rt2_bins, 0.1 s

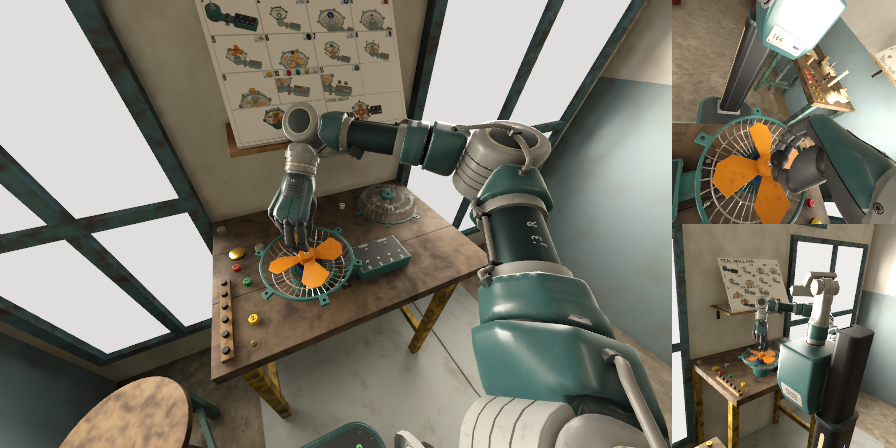R 408 -83 162, 1 0 -100, -81 59 -1, 19, tips 15 28 124, 24 63 125, 7 63 125, -10 42 56, -22 42 51. Base. Head -21 43. Camera 70 -32 499, 71 -26 -66, -36 -93 -2

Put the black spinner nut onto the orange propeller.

0 128 128 127 128 128 128 242 128 128 128 128 128 128 128 128 128 128 128 128 128 128 128 128 128 128 128 128
